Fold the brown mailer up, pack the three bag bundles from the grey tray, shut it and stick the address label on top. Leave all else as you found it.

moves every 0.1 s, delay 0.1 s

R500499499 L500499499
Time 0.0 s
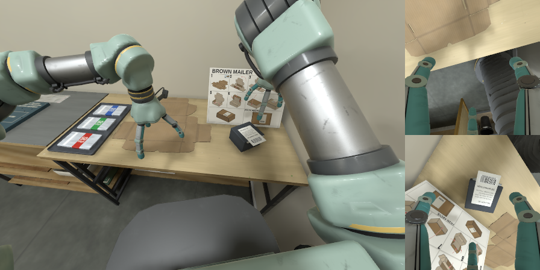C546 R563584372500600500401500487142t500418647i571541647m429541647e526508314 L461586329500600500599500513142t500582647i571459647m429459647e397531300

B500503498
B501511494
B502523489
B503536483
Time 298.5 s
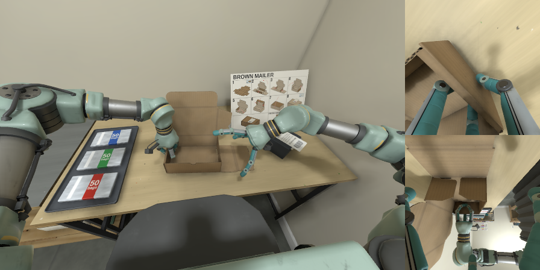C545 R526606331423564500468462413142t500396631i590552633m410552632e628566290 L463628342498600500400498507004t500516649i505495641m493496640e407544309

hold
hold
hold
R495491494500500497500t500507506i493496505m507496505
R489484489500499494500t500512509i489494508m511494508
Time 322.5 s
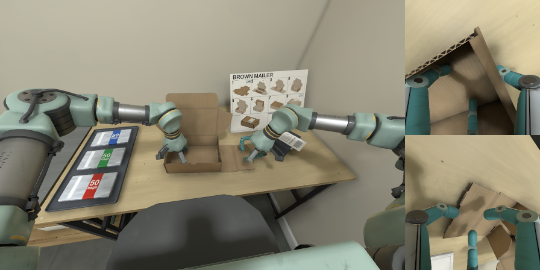C545 R548627340461592500408461500048t500464634i526515632m474515633e624555298 L472631340502600500400502496089t500553646i546474647m455475647e411548312

R480484499t500513496 Lm498495501
R479486499t500514496 Li499494501
R478489499t500514497
R478492499t500510500
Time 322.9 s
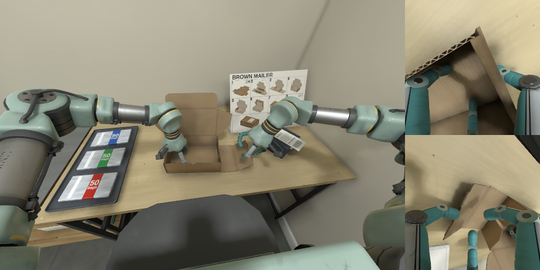C545 R542621340461592500408461499040t500475630i526515632m474515633e621553301 L472631340502600500400502496089t500553646i546473647m454474647e411549312

R484490500t500498502
R494489499t500493503 Lm498496501
R504491499t500492502 Li498497501
R517497500t500495501 Lm497497500
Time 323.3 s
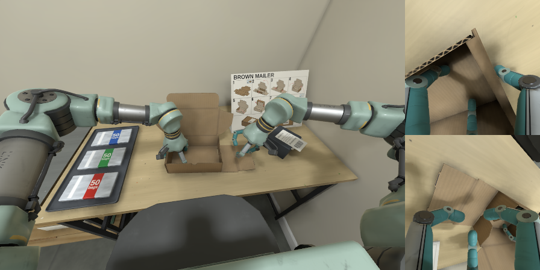C545 R540618340461592500408461499043t500472632i526515632m474515633e621552302 L473631340502600500400502496090t500553646i546472646m455473647e412548312

R527504500 Li498497501
R534515500 Li498497501
R536522500 Lm498497501
R526519500 Li498498501
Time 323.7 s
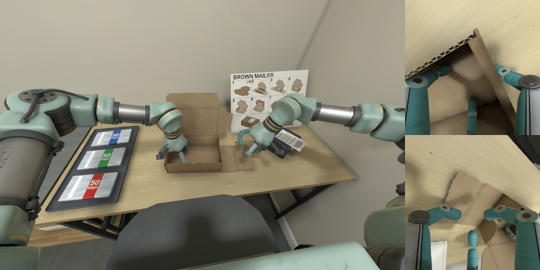C545 R550622340460592500408460499044t500470632i526515632m474515633e626554295 L473631340502600500400502496090t500553646i546473646m454474646e411548312

hold
Li498497502
Li498497502
hold
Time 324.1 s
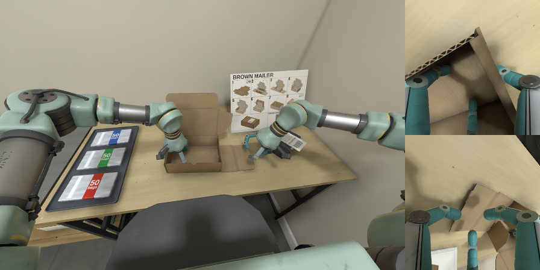C545 R553624340460592500408460499044t500470632i526515632m474515633e627555294 L473631340502600500400502496089t500553646i546473646m454474646e411548312

R499500500500500499500
R499506500500500495500
R498512500500500491500 Lm498496501
R496517500500500488500
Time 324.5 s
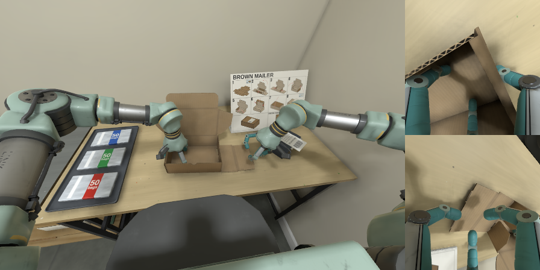C545 R553625340463593500407463499044t500470632i526515632m474515633e626555295 L472631340502600500400502496089t500553646i546473647m454474646e411548312

R496518500500500488500e484498521
R495518500500500489500e484499519 Li498498501m498495501
R494516499500500492500e486500517
R492510499500500497500e490502511
